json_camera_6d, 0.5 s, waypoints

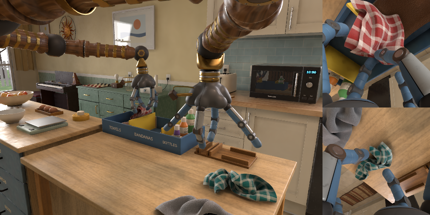R 140 99 718, 0 97 22, 53 -19 83, 47, tips 0 -33 179, 143 0 161, 0 33 179, -145 0 158. L -84 -1 1256, 8 98 17, -79 -4 61, 0, tips 0 8 177, 80 0 179, 0 -11 177, -80 0 179. Base. Camera 437, 0 -97 -23
{"right": {"position": [0.140, 0.099, 0.718], "rotation": [-0.849, -0.117, 0.516, 0.529, -0.192, 0.827], "gripper": 0.047, "thumb": [0.000, -0.033, 0.179], "index": [0.143, 0.000, 0.161], "middle": [0.000, 0.033, 0.179], "ring": [-0.145, 0.000, 0.158]}, "left": {"position": [-0.084, -0.001, 1.256], "rotation": [-0.606, 0.181, -0.774, -0.792, -0.043, 0.609], "gripper": 0.000, "thumb": [0.000, 0.008, 0.177], "index": [0.080, 0.000, 0.179], "middle": [0.000, -0.011, 0.177], "ring": [-0.080, 0.000, 0.179]}, "base": [0.000, 0.000, 0.000]}

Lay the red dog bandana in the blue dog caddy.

{"right": {"position": [0.140, 0.099, 0.718], "rotation": [-0.848, -0.117, 0.516, 0.529, -0.192, 0.827], "gripper": 0.047, "thumb": [0.000, -0.034, 0.179], "index": [0.147, 0.000, 0.156], "middle": [0.000, 0.033, 0.179], "ring": [-0.146, 0.000, 0.158]}, "left": {"position": [-0.018, 0.086, 1.225], "rotation": [-0.607, 0.181, -0.774, -0.774, 0.085, 0.627], "gripper": 0.000, "thumb": [0.000, -0.002, 0.171], "index": [0.080, 0.000, 0.179], "middle": [0.000, 0.000, 0.170], "ring": [-0.079, 0.000, 0.179]}, "base": [0.000, 0.000, 0.000]}
